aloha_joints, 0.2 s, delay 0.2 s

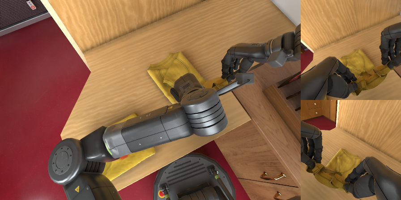R joints 117 55 -120 120 87 -42 54, 422 -137 1010, -21 28 -94, 94 33 -11, 0, tips 15 36 125, 21 50 126, 4 52 126, -13 47 122, -27 49 109. L joints 71 22 -68 123 47 -100 101, 396 -22 1010, -7 -34 -94, -98 -13 12, 0, tips 16 -37 125, 22 -51 126, 5 -50 125, -12 -47 122, -28 -49 110. Torso joints 312. Base. Camera 245 159 1532, 33 -8 -94, -33 -94 -3
[1.244, 0.384, -1.184, 2.148, 0.820, -1.743, 1.762, 0.00, 0.016, -0.037, 0.125, 0.022, -0.051, 0.126, 0.005, -0.050, 0.125, -0.012, -0.047, 0.122, -0.028, -0.049, 0.110, 2.050, 0.966, -2.092, 2.096, 1.520, -0.734, 0.951, 0.00, 0.015, 0.036, 0.125, 0.021, 0.050, 0.126, 0.004, 0.052, 0.126, -0.013, 0.047, 0.122, -0.027, 0.049, 0.109, 0.312, 0.000, 0.000, 0.000]

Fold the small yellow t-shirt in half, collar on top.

[1.238, 0.396, -1.164, 2.088, 0.837, -1.708, 1.723, 0.00, 0.019, -0.068, 0.110, 0.019, -0.034, 0.118, 0.005, -0.042, 0.121, -0.012, -0.048, 0.122, -0.028, -0.049, 0.109, 2.025, 0.918, -2.075, 2.022, 1.560, -0.737, 0.935, 0.00, 0.019, 0.070, 0.110, 0.019, 0.033, 0.118, 0.005, 0.044, 0.121, -0.013, 0.047, 0.122, -0.027, 0.049, 0.109, 0.312, 0.000, 0.000, 0.000]
